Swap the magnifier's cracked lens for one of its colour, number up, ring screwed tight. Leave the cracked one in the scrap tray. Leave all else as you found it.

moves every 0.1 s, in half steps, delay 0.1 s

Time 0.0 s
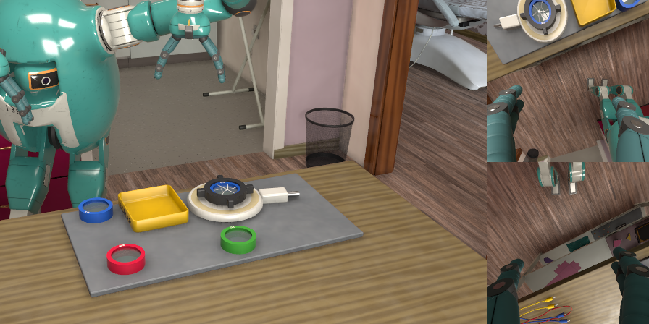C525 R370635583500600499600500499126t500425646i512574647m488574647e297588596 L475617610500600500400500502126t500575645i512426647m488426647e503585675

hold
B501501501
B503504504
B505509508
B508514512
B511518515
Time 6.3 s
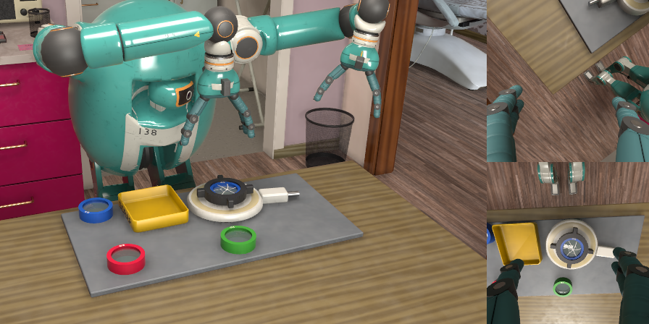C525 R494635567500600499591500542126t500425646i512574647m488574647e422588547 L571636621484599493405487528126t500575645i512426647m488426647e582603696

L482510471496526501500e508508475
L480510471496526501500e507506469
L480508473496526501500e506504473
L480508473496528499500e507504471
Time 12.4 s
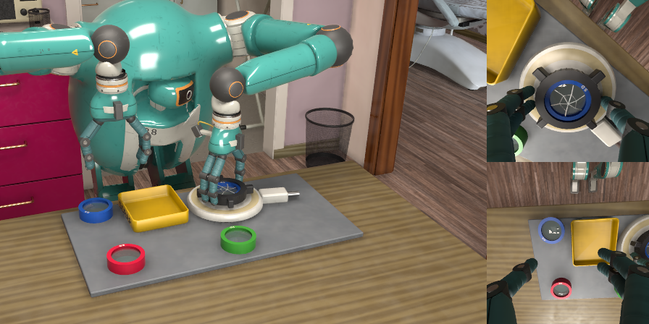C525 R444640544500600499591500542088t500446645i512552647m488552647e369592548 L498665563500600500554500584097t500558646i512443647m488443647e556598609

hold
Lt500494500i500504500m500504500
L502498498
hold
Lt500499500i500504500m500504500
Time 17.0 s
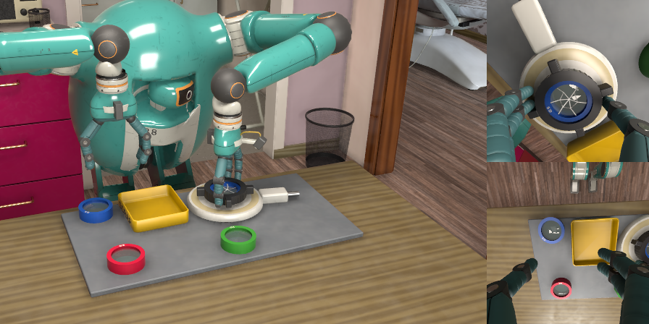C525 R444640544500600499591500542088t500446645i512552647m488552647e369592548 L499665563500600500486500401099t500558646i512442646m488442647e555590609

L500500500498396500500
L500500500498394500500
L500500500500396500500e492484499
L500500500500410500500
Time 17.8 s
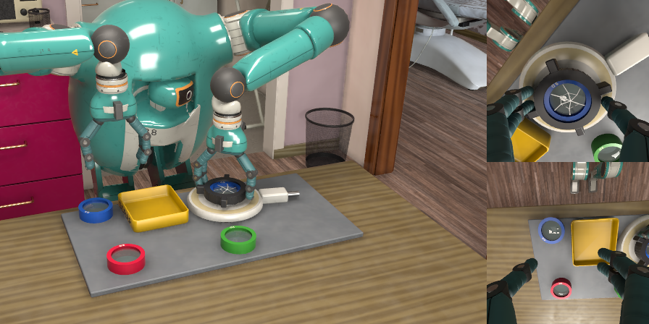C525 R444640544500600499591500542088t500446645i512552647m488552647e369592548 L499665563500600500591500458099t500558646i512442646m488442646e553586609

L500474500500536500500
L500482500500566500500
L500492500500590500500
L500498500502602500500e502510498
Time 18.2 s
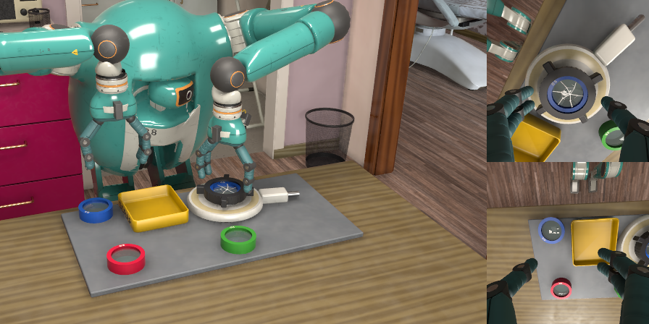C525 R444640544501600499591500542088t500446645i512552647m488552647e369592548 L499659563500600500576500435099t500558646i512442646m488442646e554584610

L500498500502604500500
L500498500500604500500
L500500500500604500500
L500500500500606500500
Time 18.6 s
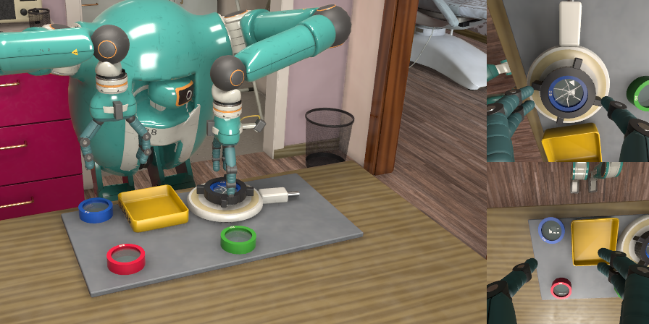C525 R444640544501600499591500541088t500446645i512552647m488552647e369592548 L499659563500600500511500401099t500558646i512442646m488443646e555587610

L500500500500604500500e504508501
L500500500500602502500
L500500500500604500500
L500502500500604500500
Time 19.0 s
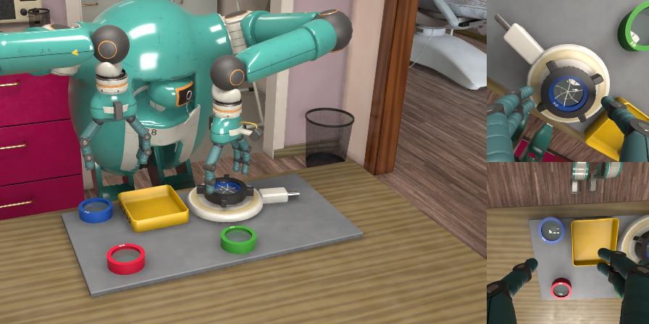C525 R444641544500600499591500542088t500446645i512552647m488552647e369592548 L499659563500600500438500421099t500558646i512442646m488443646e555590610

L500500500500604500500e500508498
L500500500502604500500
L500500500502604500500
L500500500500604500500
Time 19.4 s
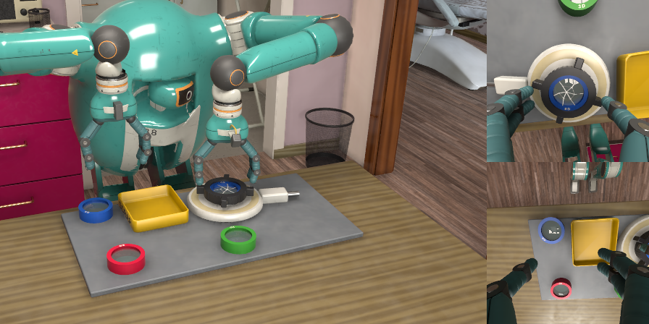C525 R444641544500600500591500542088t500446645i512552647m488552647e369593548 L499659563500600500401500487099t500558646i512442646m488443646e556592610

L500500500500604502500e502506500
L500500500500606500500
L500500500500604500500
L500502500500604500500
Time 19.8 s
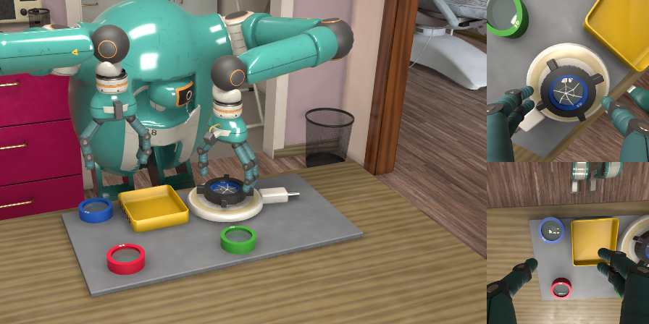C525 R444640544501600499591500542088t500446645i512552647m488552647e369592548 L499659563500600500426500567099t500558646i512442646m488443646e556595609

L500500500500604500500
L498502500500604500500e502506500
L500504500502604500500
L500504500502604500500
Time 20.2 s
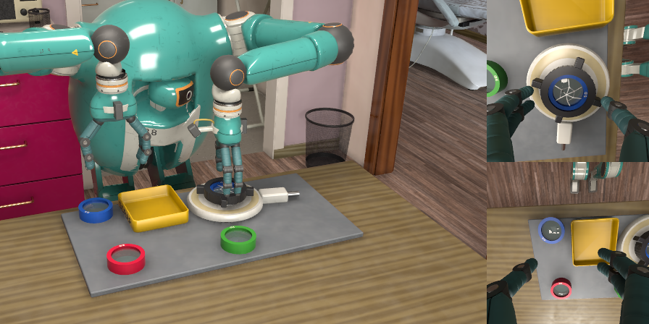C525 R444640544500600499591500542088t500446645i512552647m488552647e369593548 L499659563500600500484501599099t500558646i512442646m488443646e557596609

L500504500500600500500
L500512500500576500500
L500522500500550500500
L500526500500526500500e502510500
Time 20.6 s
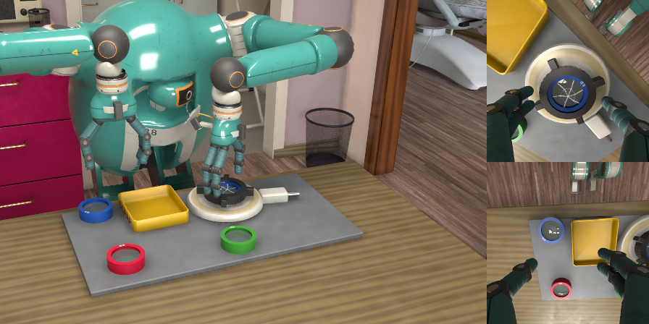C525 R444640544500600499591500542088t500446645i512552647m488552647e369593548 L499661563500600500554500584099t500558646i512442646m488443646e557600609

L500524502500510500500e500506500
L500514500500504500500
hold
hold
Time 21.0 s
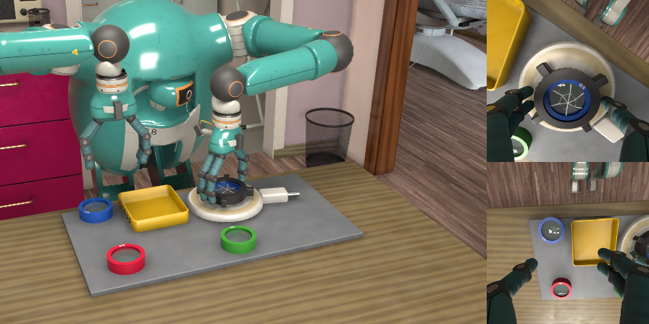C525 R444640544500600499591500542088t500446645i512552647m488552647e369592548 L499665563500600500561500579099t500558646i512442646m488443646e557601609

hold
L500500500500470500500
L500500500500438500500
L500500500500414500500
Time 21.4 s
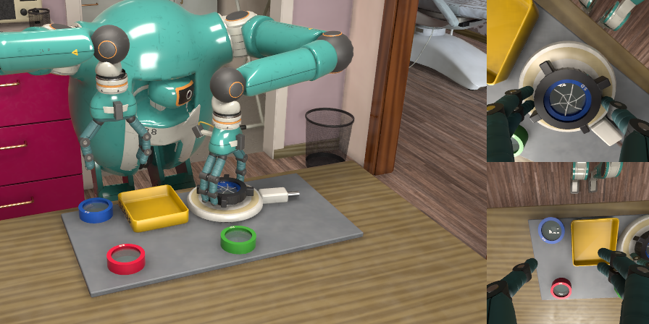C525 R444640544500600499591500542088t500446645i512552647m488552647e369592548 L499665563500600500549500587099t500558646i512442646m488443646e557601609

L500500500500402500500
L502500500500394500500e498488500
L502500500500392500500
L502500500500394500500
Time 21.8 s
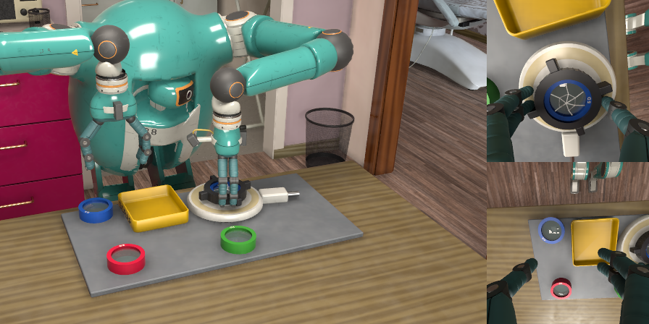C525 R444641544500600500591500542088t500446645i512552647m488552647e369592548 L499665563500600500469500595099t500558646i512442646m488443646e557599609

L500500500500394500500
L500500500500392500500m500501501
L500500502500392498500
L500500502500392498500e498488500
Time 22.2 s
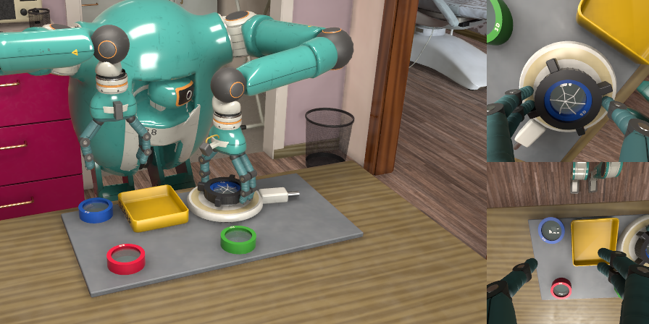C525 R444640544500600499591500542088t500446645i512552647m488552647e369592548 L499665563500600500410500544099t500558646i512442646m488443647e557599609

L500500500500394500500m500501500
L500500500500392500500
L500500500500392500500
L500500502500392500500e500490502
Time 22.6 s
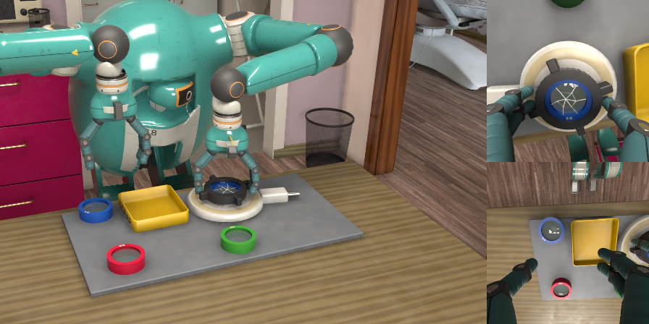C525 R444640544500600499591500542088t500446645i512552647m488552647e369593548 L499665563500600500405500467099t500558646i512442646m488443647e556597609

L500500500500392500500
L498500500500392500500
L500500500500394498500
L500500500500394498500e496486499
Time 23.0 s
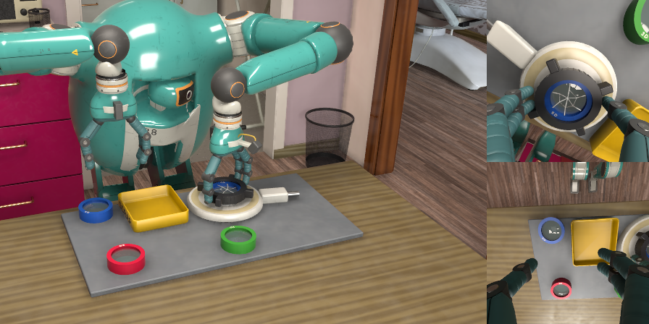C525 R444640544500600499591500542088t500446645i512552647m488552647e369592548 L499665563500600500457500410099t500558646i512442646m488443647e556596609

L500500500498392500500
L498498500498392500500
L500498500500392500500
L500500500500394500500
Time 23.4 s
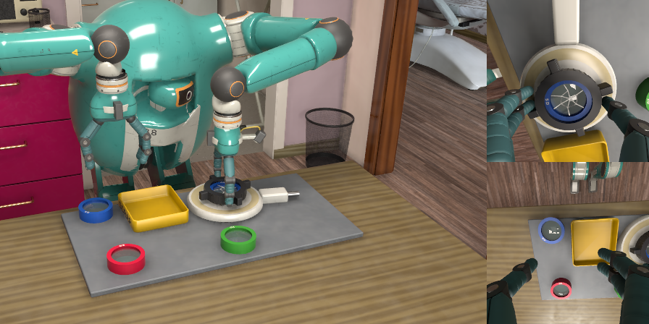C525 R444640544500600499591500542088t500446645i512552647m488552647e369593548 L499665563500600500534500406099t500558646i512442646m488443647e556593609

L500500500500392500500e494486499
L500500500500392500500m500501500
L500500498500392500500
L500500498500392498500
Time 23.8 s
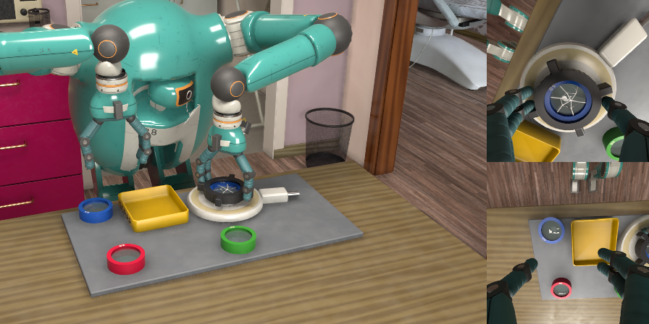C525 R444640544500600499591500541088t500446645i512552647m488552647e369592548 L499665563500600500591500458099t500558646i512442646m488443647e555591609

L500498498500400498500
L500490500500442500500
L500480500500486500500
L500474500500516500500
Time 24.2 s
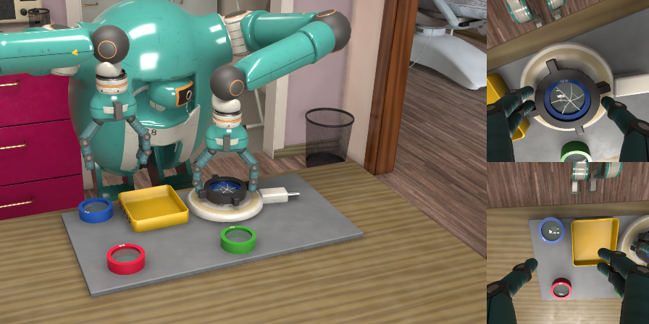C525 R444641544500600499591500542088t500446645i512552647m488552647e369592548 L499664563500600500600500502099t500558646i512442646m488443647e554589609

L500474500500536500500
L500482500500566500500e503494505
L500492500500592502500m500499500e502498502
L500496500500604502500e504508501
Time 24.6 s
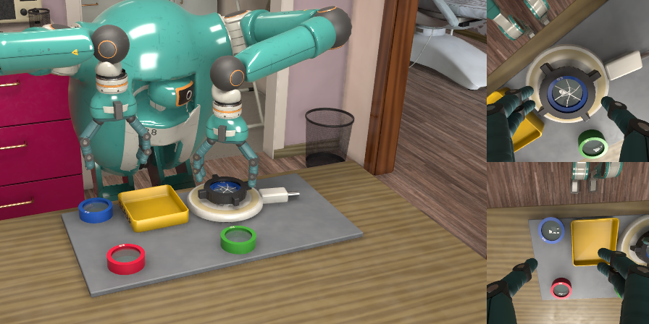C525 R444640544501600499591500542088t500446645i512552647m488552647e369592548 L499659563500600500590500457099t500558646i512442646m488443647e555587610

L500498500500608500500
L502500500500608498500
L500496500500610500500
L500500500502608500500
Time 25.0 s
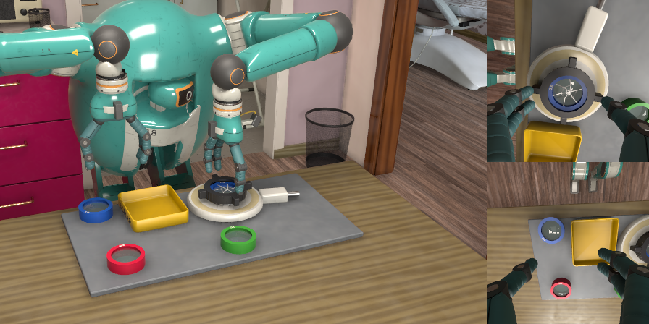C525 R444640544501600499591500542088t500446645i512552647m488552647e369593548 L499658563500600500542500409099t500558646i512442646m488443647e556590610

L500500500500608500500
L500502500500608500500e502506500
L500500500500608500500
L498500500500608500500
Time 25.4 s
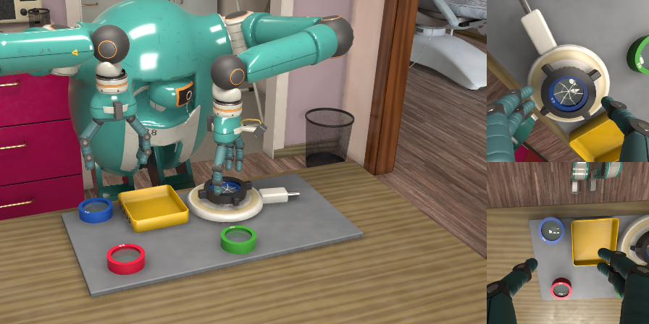C525 R444640544501600499591500542088t500446645i512552647m488552647e369592548 L499658563500600500454500411099t500558646i512442646m488443647e556593610

L500502500500608500500
L500500500500608500500
L500500500502608500500
L498500500502608500500e498504498
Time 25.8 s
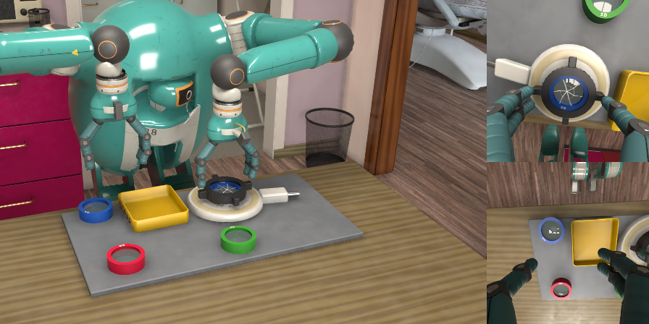C525 R444641544500600499591500542088t500446645i512552647m488552647e369592548 L499658563500600500408500462099t500558646i512442646m488443647e557595609

L500500500500606502500
L500500500500608502500
L502500500500608500500
L500500500500608500500
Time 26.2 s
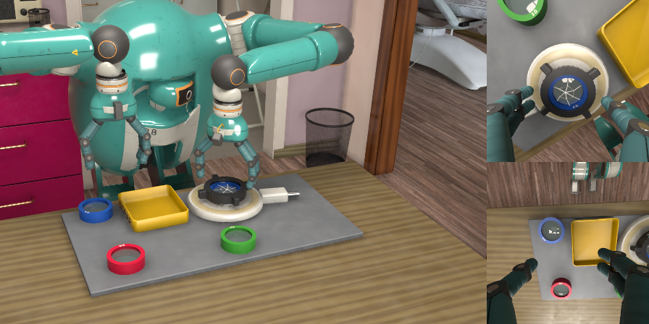C525 R444640544500600499591500542088t500446645i512552647m488552647e369592548 L499658563500600500412500548099t500558646i512442646m488443647e557597609

L498500500500608500500e502506500
L500502500500608500500
L500502500500608500500
L500504500500608500500e502508500
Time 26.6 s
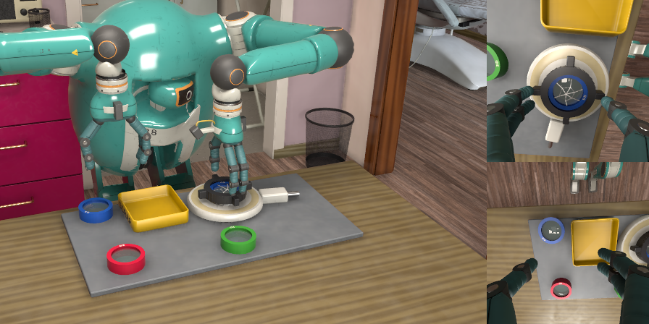C525 R444640544500600499591500542088t500446645i512552647m488552647e369593548 L499659563500600500474500596099t500558646i512442646m488443647e557599609

L500506500500604500500
L500512500500578500500
L500520500502550500500
L500526500500526500500
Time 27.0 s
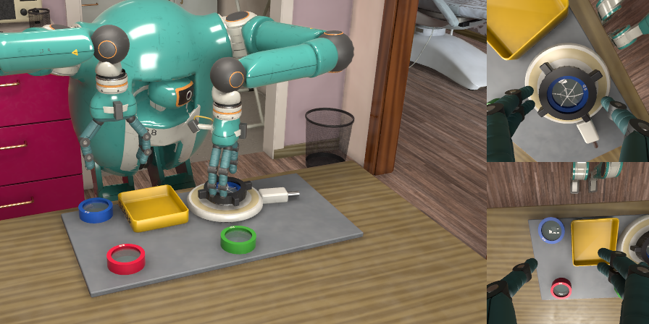C525 R444640544500600499591500542088t500446645i512552647m488552647e369593548 L499661563500600500529500596099t500558646i512442646m488443647e557601609

L500524500500510500500
L500514502
L500506500
hold
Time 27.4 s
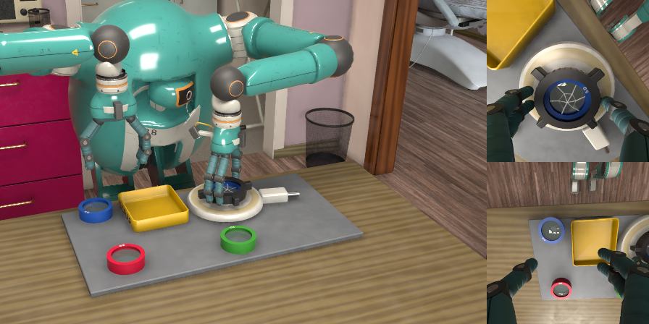C525 R444640544500600499591500542088t500446645i512552647m488552647e369593548 L499665563500600500537500593099t500558646i512442646m488443647e557604609

L500500500
Lt500496500i500506501m500504500
L500498500500498500500t500495500m500505500
L498498498500494500500i500506500
L498500498i500505500m500505500
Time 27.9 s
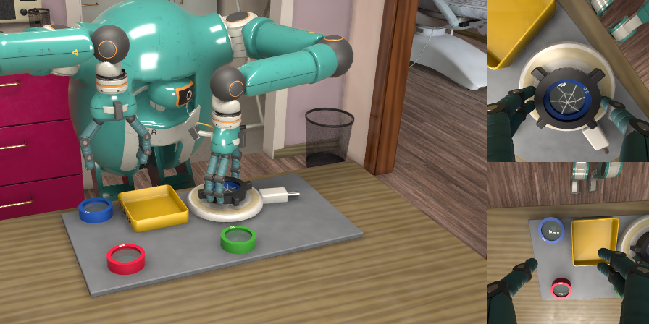C525 R444640544500600499591500542088t500446645i512552647m488552647e369593548 L499665563500600500535500594090t500555646i512448647m488447647e557604609

Lt500503500i500504500m500505500
Li500505500m500505500
Li500501500m500501500
Lt500486500i500509500m500509500
L502502502500498500500t500471498i500520499m500520499
L502502502500488500500t500461495i500528497m500528497
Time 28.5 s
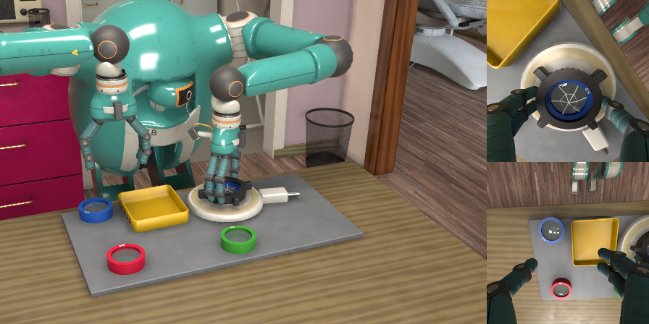C525 R444640544500600499591500542088t500446645i512552647m488552647e369593548 L499665563500600500534500594085t500553646i512451647m488451647e557604608

L500502500500474500500t500464495i500529497m500528497
L500502498500454500500t500463494i500531496m500531496e502492502
L502500498500434500500
L502500500500414500500
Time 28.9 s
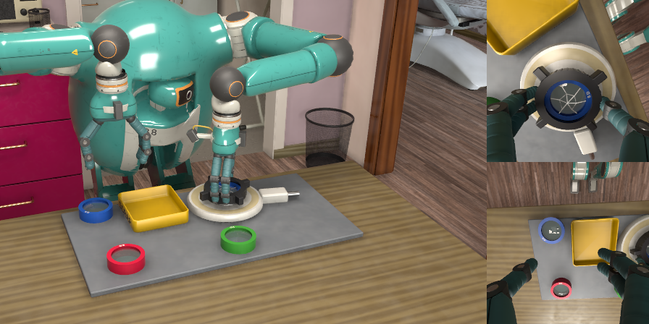C525 R444640544501600499591500542088t500446645i512552647m488552647e369592548 L499665563500600500502500600084t500552645i512452647m488451646e557603609

L502500500500400500500
L502500500500394500500
L502500500500392500500
L504500501500394500500e498490500
